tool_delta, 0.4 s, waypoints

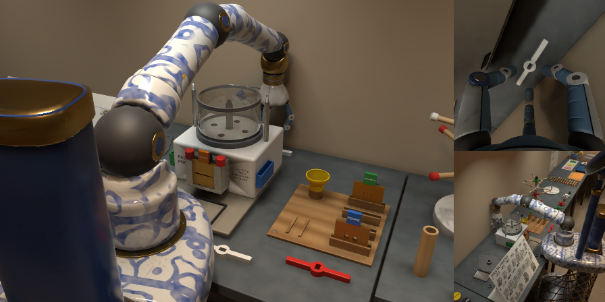R 120 581 1174, -1 100 0, 40 1 92, 48, tips 0 -32 146, 28 16 146, -28 16 147. Base. Camera 654, -1 48 88, 100 2 0

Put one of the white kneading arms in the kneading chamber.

R500503540499500500501t500502500i499500500m501499500 B500500500
